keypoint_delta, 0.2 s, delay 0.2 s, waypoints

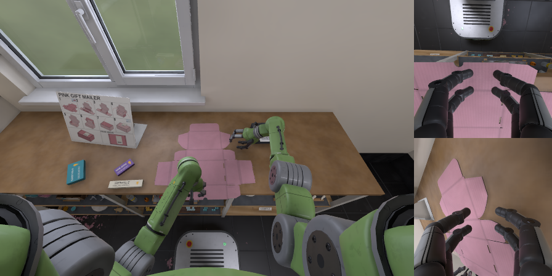R 166 753 513, -57 79 22, 74 61 -26, 44, tips 18 -30 147, 18 30 146, -18 30 147, -18 -30 146. L -63 775 234, 0 100 0, -100 0 0, 35, tips 18 25 146, 18 -26 146, -18 -25 146, -18 25 147. Base. Head 0 54. Camera 1615, 0 81 58, 100 0 0

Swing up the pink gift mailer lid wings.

R487520511496497498503503497t500499499i500500500m500500500r500500500 L498516499505499500496499499t500499500i500500500m500501500r500501500 B500501500
